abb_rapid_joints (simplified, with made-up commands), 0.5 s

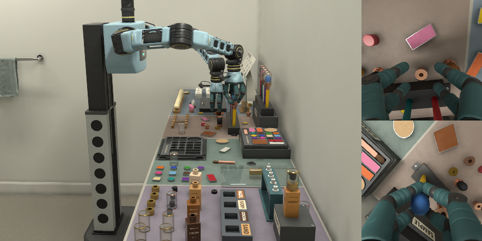R joints 99 27 -115 77 99 -74 -88, 554 -156 974, 3 -6 -100, -71 70 -6, 0, tips 20 -3 130, 19 6 131, -19 1 128, -19 -8 131. L joints 86 20 -109 85 88 -69 -30, 474 54 890, 0 0 -100, 12 99 0, 37, tips 19 26 131, 19 -27 131, -19 -27 131, -19 27 131. Torso joints 762. Base. Camera 450 -2092 1424, -7 96 -27, 100 7 -2
T_ROB_R: MoveAbsJ [99.3,26.7,-114.5,77.0,99.5,-74.0,-87.9], v10, fine, tool0;
T_ROB_R: g_MoveTo 0.0;
T_ROB_R: Set_thumb [20.4,-3.3,130.1];
T_ROB_R: Set_index [18.6,6.1,131.1];
T_ROB_R: Set_middle [-18.6,0.8,127.8];
T_ROB_R: Set_ring [-18.6,-8.0,131.4];
T_ROB_L: MoveAbsJ [85.7,19.5,-109.3,85.2,87.6,-68.9,-30.2], v10, fine, tool0;
T_ROB_L: g_MoveTo 37.1;
T_ROB_L: Set_thumb [18.6,26.5,130.8];
T_ROB_L: Set_index [18.6,-26.8,130.7];
T_ROB_L: Set_middle [-18.6,-26.6,130.9];
T_ROB_L: Set_ring [-18.6,26.6,130.9];
Set_torso [761.9];
Set_base [0.0,0.0,0.0];

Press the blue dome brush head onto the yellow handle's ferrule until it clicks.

T_ROB_R: MoveAbsJ [96.7,27.8,-113.2,74.8,101.5,-72.6,-91.4], v30, fine, tool0;
T_ROB_R: g_MoveTo 0.4;
T_ROB_R: Set_thumb [18.3,16.1,118.9];
T_ROB_R: Set_index [18.6,-24.4,110.1];
T_ROB_R: Set_middle [-18.6,-22.2,111.9];
T_ROB_R: Set_ring [-18.6,23.1,111.1];
T_ROB_L: MoveAbsJ [85.6,19.3,-109.2,84.7,87.8,-69.1,-30.5], v10, fine, tool0;
T_ROB_L: g_MoveTo 36.6;
T_ROB_L: Set_thumb [18.6,26.2,130.5];
T_ROB_L: Set_index [18.6,-26.9,130.7];
T_ROB_L: Set_middle [-18.6,-27.0,130.8];
T_ROB_L: Set_ring [-18.6,26.7,130.8];
Set_base [0.0,0.2,0.0];
